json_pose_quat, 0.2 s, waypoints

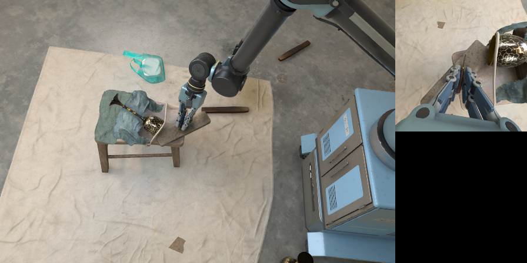R 918 -135 344, 18 38 -91, 91 -41 0, 12. Camera 899 480 1436, -3 -47 -88, -99 -9 8
{"arm": {"position": [0.918, -0.135, 0.344], "rotation": [0.116, -0.821, -0.529, -0.182], "gripper": 0.012}}

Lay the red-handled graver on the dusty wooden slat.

{"arm": {"position": [0.917, -0.135, 0.344], "gripper": 0.026}}
